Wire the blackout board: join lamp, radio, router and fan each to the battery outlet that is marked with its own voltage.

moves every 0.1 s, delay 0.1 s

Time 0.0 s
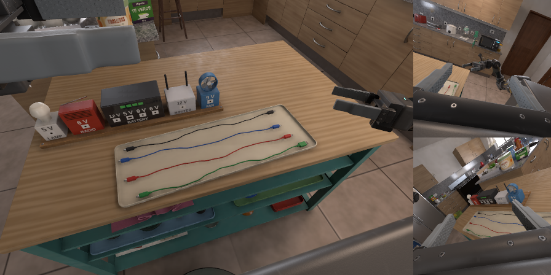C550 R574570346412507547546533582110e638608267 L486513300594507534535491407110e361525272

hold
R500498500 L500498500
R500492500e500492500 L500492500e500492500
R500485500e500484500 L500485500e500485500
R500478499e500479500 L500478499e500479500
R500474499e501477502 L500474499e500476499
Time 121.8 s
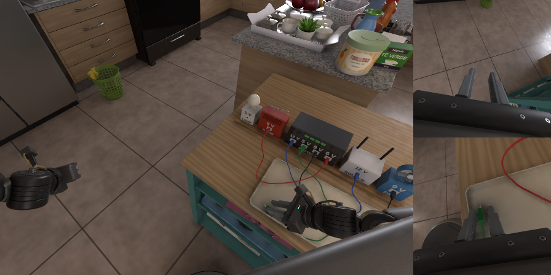C550 R558670322446571545564500577022e648585284 L390642342475571566594500535027e365604247

hold
hold
R500501500
R500503500
R500504499
R500504499
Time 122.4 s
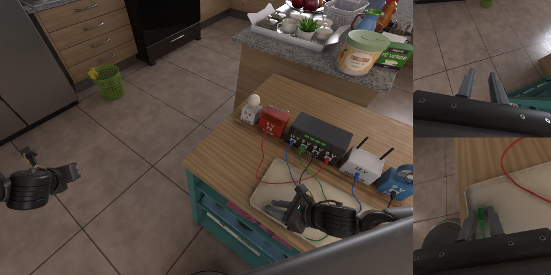C550 R558671322446571545564500577022e648585284 L390642342475571566594500535027e365604247

R500504500
hold
hold
R500499500500500500478
hold
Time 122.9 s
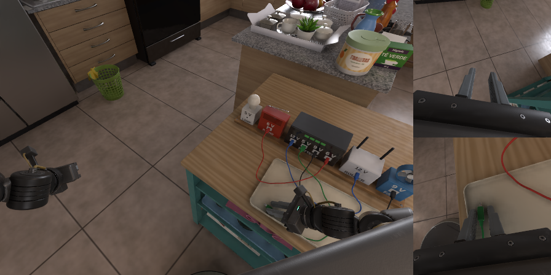C550 R558672322446571545564500577022e647586283 L390642342475571566594500535027e365604247

R500500500
hold
hold
hold
R500498500
R500495500
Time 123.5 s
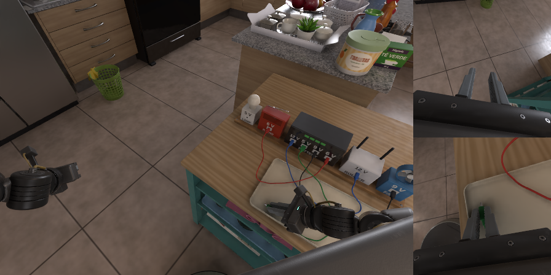C550 R558672322446571545564500577011e647586283 L390642342475571566594500535027e365604247

R499489503500502500500
R497484506500504500500
R495480513500508500500
R492479520500512500500
R490482527500515500500
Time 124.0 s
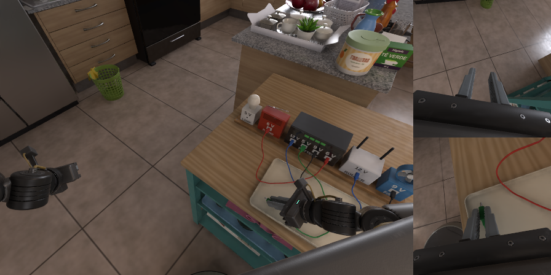C550 R556664326450571550570500571011e648584284 L390642342475571566594500535027e365604248

R488486532500517500500
R487489536500519500500
R487491538501519500500
R488494539501519499500e475527520
R488495540500519500500e471525524
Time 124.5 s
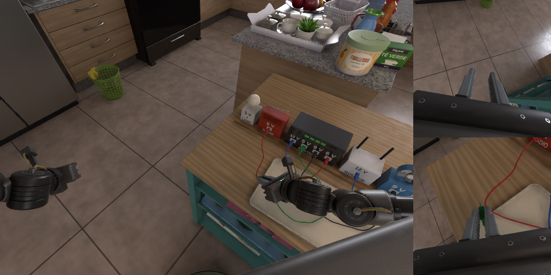C550 R550658344468571563589500545011e640595289 L390642342475571566594500535027e365604247

R488496540500519500500
R489497539500519500500
R490498540500519500500
R491499541500519500500e461526517
R491500540500519499500e458525516
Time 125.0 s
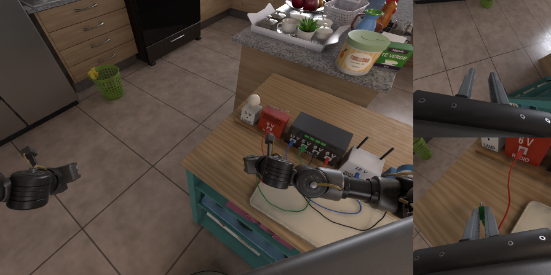C550 R544657366492571570599500511011e624608301 L390642342475571566594500535027e365604247

R492500540500519500500e457519519
R493501540500519500500e459510524
R495500542500519500500e460503528
R496502541500519500500e460501527
R498503541500519500500
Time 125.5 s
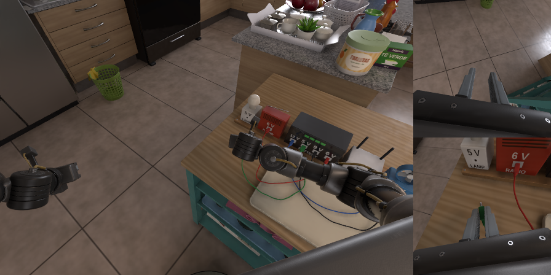C550 R541657388517571569597500476011e602617312 L390642342475571566594500535027e365604247

R499504540500519500500
R502504540500518500500
R505506536500516500500
R508506533500514500500
R509505528501511500500
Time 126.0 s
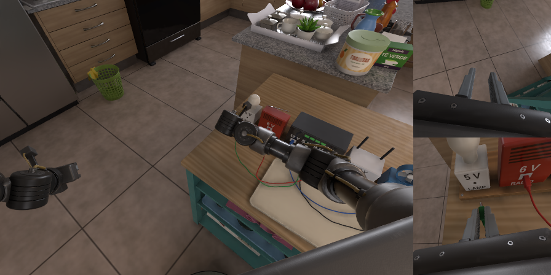C550 R542660408539571559584499446011e580614324 L390642342475571566594500535027e365604247

R509505521501507500500
R507504514500504500500
R505502508
hold
hold
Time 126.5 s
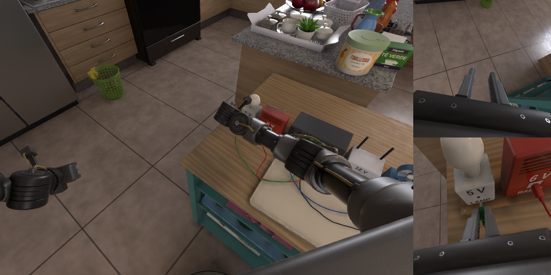C550 R545662417544571555578499437011e571611329 L390642342475571566594500535027e365604247

hold
hold
R501501502
R502501505
R502500505501500500500
R502499504
